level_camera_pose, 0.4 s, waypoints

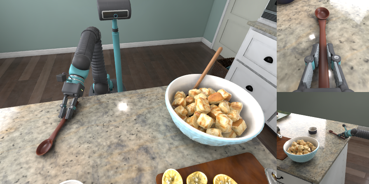R -278 466 380, -14 49 -86, -99 0 17, 16. Camera 1401, 1 67 75, 100 -2 0
R431617345486549414401500517016

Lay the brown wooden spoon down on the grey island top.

R431617345486549414401500517040
